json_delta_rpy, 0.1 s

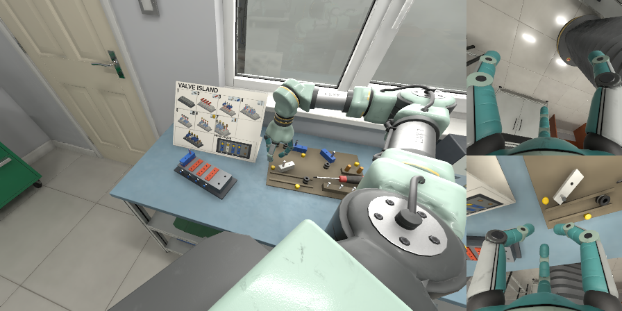R 375 -470 900, 2 2 -100, -99 16 -1, 38, tips 0 -27 147, 23 13 146, -23 14 146. L 309 329 1098, 0 0 -100, 0 -100 0, 142, tips 0 82 147, 71 -41 147, -71 -41 147. Base. Head -38 46. Camera 87 -50 1391, 55 -43 -72, -61 -79 0

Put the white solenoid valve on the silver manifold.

{"right": {"position": {"x": -6.8, "y": -17.3, "z": -10.6}, "rotation": {"roll": -0.2, "pitch": 0.1, "yaw": -1.5}}, "left": {"position": {"x": 0.1, "y": -0.3, "z": 0.1}}}
